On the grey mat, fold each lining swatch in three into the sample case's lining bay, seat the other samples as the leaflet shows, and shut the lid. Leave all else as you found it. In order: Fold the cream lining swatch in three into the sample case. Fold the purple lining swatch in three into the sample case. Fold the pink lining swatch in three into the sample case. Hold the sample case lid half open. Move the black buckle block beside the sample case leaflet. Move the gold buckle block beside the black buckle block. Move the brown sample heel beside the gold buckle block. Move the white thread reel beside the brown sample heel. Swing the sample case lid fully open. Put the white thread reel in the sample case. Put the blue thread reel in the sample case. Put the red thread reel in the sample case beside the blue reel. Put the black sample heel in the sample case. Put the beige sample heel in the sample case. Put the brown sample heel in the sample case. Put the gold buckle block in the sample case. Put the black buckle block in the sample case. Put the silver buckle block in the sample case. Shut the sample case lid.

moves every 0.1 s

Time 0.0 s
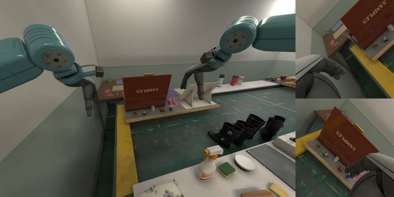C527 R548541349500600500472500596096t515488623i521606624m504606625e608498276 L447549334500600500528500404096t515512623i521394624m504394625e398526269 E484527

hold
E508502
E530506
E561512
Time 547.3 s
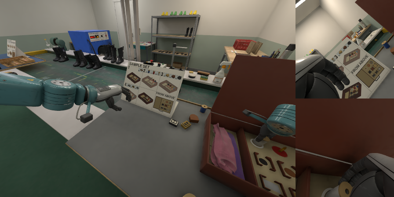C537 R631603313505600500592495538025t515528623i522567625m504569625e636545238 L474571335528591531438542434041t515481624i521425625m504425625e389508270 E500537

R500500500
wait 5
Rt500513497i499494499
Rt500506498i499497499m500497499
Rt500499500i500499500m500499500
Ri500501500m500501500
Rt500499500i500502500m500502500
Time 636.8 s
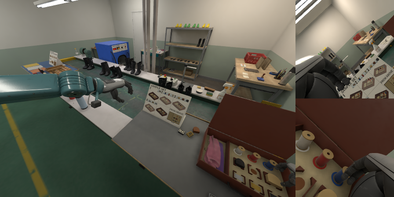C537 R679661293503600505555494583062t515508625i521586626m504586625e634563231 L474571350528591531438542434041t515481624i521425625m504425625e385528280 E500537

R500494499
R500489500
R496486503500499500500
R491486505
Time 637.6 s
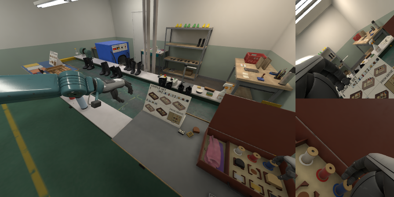C537 R671650298503600505553494584062t515508625i521586626m504586625e637549235 L474571350528591531438542434041t515481624i521425625m504425625e385528280 E500537

R472486517499499500500
R467486520499498500500
R466486522e500494500 Le500501500
R467486521500498500500
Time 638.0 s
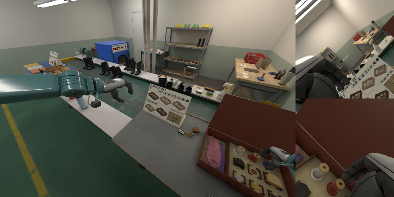C537 R657644307503600504552495585062t515508625i521586626m504586625e637544236 L474571350528591531438542434041t515481624i521425625m504425625e385528280 E500537

R467487522500497501500
R468488523500497501500
R468488526500497500500
R467487529500496500500
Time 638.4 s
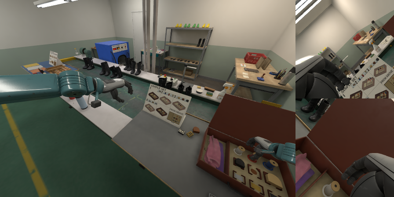C537 R643639317502600504548495588062t515508625i521586626m504586625e637546237 L474571350528591531438542434041t515481624i521425625m504425625e385528280 E500537

R466487532500496500500
R466487535500496500500
R467488536501496500500
R468489537501496500500
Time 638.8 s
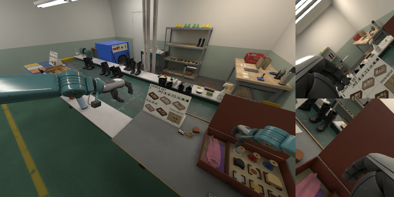C537 R628633332502600505542495590062t515508625i521586626m504586625e635559240 L474571350528591531438542434041t515481624i521425625m504425625e385528280 E500537

R469490537500496500500
R471490537500496500500
R473491536500497500500
R476492534500497500500
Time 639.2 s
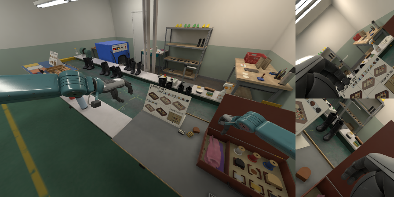C537 R615629348501600504538496593062t515508625i521586626m504586625e628572252 L474571350528591531438542434041t515481624i521425625m504425625e385528280 E500537

R479493531501497500500
R483495528501497500500
R487497525500497500500
R490497523500497500500e488502520
